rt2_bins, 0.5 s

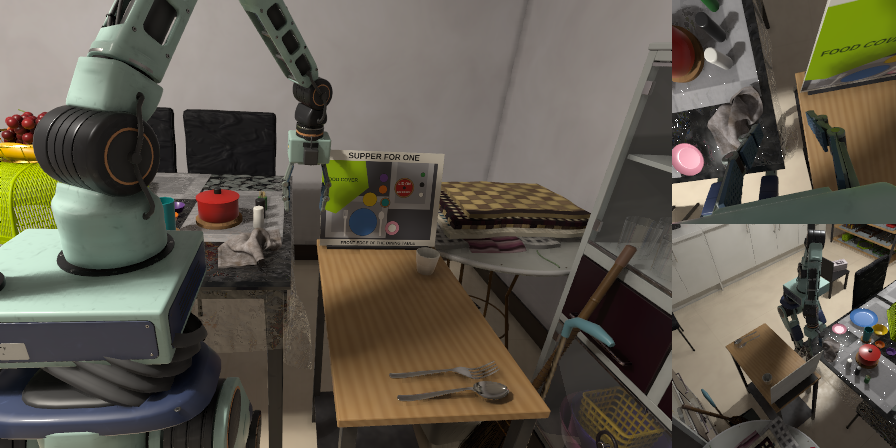R 427 -284 894, 16 2 -99, 8 -100 -1, 77. Base. Camera -494 -247 1248, 91 -12 -41, -10 -99 6

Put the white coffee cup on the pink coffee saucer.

0 105 34 116 128 140 129 113 128 128 128
